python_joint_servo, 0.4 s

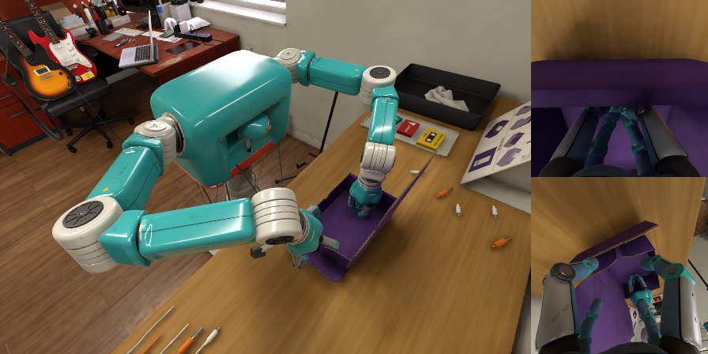R joints 92 68 -70 96 119 -74 -61, 500 -192 164, 3 46 -89, -31 85 43, 75, tips 0 -44 123, 44 0 123, 0 44 123, -44 0 123. L joints 93 30 -81 79 -87 81 110, 512 53 15, 2 -3 -100, 74 68 -1, 0, tips 0 4 122, 6 0 122, 0 -4 123, -6 0 123. Torso joints 320. Base. Camera 642 -446 672, -50 47 -73, 73 68 -6
right.servo_j([1.606, 1.188, -1.222, 1.671, 2.083, -1.286, -1.063])
right.gripper.move(0.075)
right.move_thumb(0.000, -0.044, 0.123)
right.move_index(0.044, 0.000, 0.123)
right.move_middle(0.000, 0.044, 0.123)
right.move_ring(-0.044, 0.000, 0.123)
left.servo_j([1.623, 0.532, -1.407, 1.382, -1.515, 1.411, 1.914])
left.gripper.move(0.000)
left.move_thumb(0.000, 0.004, 0.122)
left.move_index(0.006, 0.000, 0.122)
left.move_middle(0.000, -0.004, 0.123)
left.move_ring(-0.006, 0.000, 0.123)
torso.move(0.320)
base.move(0.000, 0.000, 0.000)

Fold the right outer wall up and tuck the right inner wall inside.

right.servo_j([1.309, 1.345, -1.101, 1.645, 2.186, -1.226, -1.745])
right.gripper.move(0.076)
right.move_index(0.045, 0.000, 0.123)
right.move_middle(0.000, 0.045, 0.123)
right.move_ring(-0.045, 0.000, 0.123)
left.servo_j([1.598, 0.520, -1.425, 1.373, -1.519, 1.401, 1.908])
left.move_thumb(0.000, -0.028, 0.091)
left.move_index(-0.033, 0.000, 0.076)
left.move_middle(0.000, 0.038, 0.072)
left.move_ring(0.037, 0.000, 0.073)
torso.move(0.319)
